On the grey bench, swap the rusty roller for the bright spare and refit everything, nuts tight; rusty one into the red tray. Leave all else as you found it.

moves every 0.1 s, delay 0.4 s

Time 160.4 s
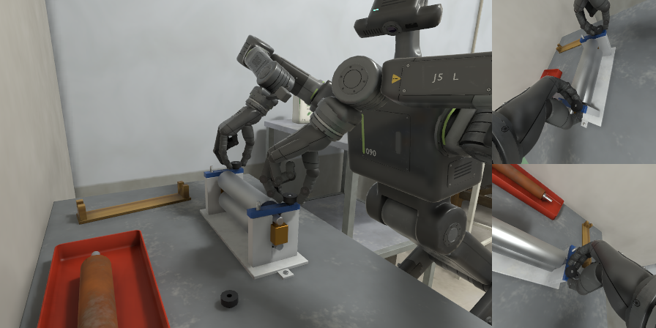C516 R498554442499600500403499474023t509525624i524564625m506563625r490542556l478542551e513487525 L524554386500600500592500460024t515472624i524432625m506435624r490457556l478458551e606504325

R468524529500482499500r500500503l501499506e502535544 L471498465499472500500r500503504l501502504
R466535531499481499500r500500502e504539542 L466505459500470500500
R471537527499481500500r500500502e505535533 L466510458500470500500r500501504l501501503
R480537520500483501500r500500502e503529522 L470516460500470500500r500500502
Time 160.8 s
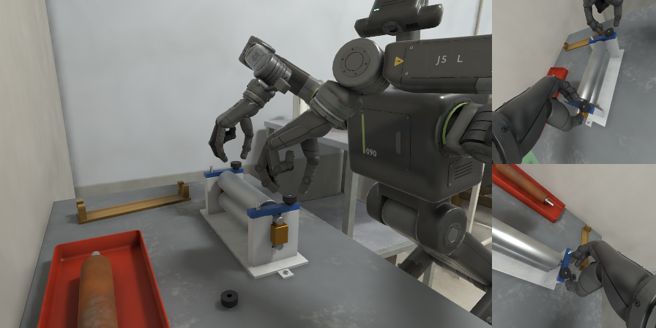C516 R496550444499600500406499465036t513520624i524571625m506572625r490540559l478540553e514488531 L522548383500600501595500470035t515477624i524428625m506428625r490458560l478459554e606500326

R488533512500486501500r500500502e501522513 L474522465499470500500r500500502l500500502
R495524505500491500500r500500502e499513505 L479530472499470501500r500500501l500500501
R499514502500496500500 L484536479499471501500
R501506500 L490538487499474501500e472508510
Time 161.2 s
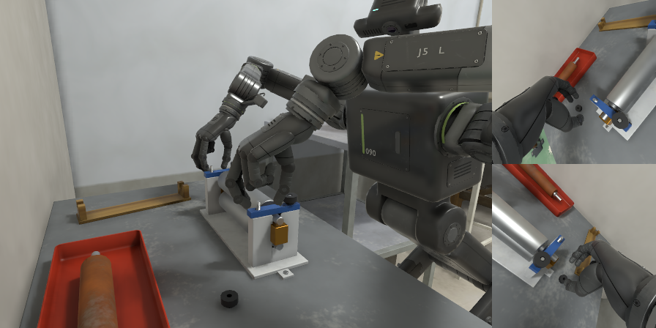C516 R483562455501600500418501443037t515521624i523572625m506573625r490540563l479539559e515502547 L508550368500600501599500510036t515478624i524428625m506428625r490460564l479461558e601498328

L495535493500479500500e475507510
L499525498500486500500
L501516499500492500500
L501507499
